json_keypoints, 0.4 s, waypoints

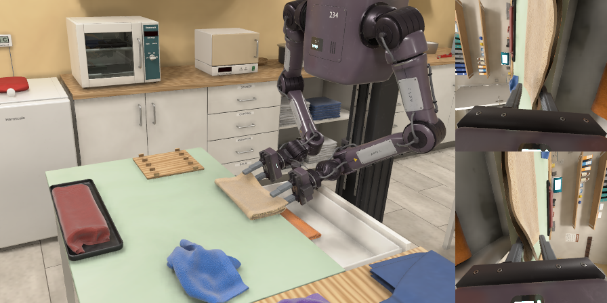R 331 -96 829, 95 0 -31, 31 0 95, 34. L 333 87 829, 95 0 -31, -31 0 -95, 37. Base. Camera 1031 1100 1482, -43 -82 -38, -89 45 2
{"right": {"points": [217.3, -95.8, 865.8, 323.2, -96.4, 803.3, 339.7, -96.4, 854.3]}, "left": {"points": [219.2, 87.1, 865.8, 324.6, 87.0, 801.8, 342.1, 86.8, 855.6]}, "base": [0.0, 0.0, 0.000]}

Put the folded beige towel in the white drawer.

{"right": {"points": [218.4, -95.9, 865.8, 325.4, -96.3, 806.8, 339.5, -96.5, 850.1]}, "left": {"points": [219.2, 87.3, 865.2, 325.9, 87.2, 805.1, 340.9, 87.2, 851.4]}, "base": [0.0, 0.4, 0.000]}
